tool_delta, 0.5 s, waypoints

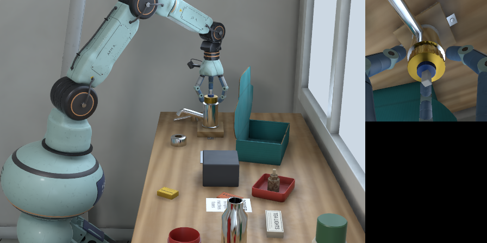R 108 608 2111, 0 100 1, 88 -1 47, 61, tips 0 -39 146, 33 19 146, -34 19 146. Base. Camera 749, 0 32 95, 100 0 0

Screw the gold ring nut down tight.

R500500500501499374501t500500500i500500500m499500500 B500500500
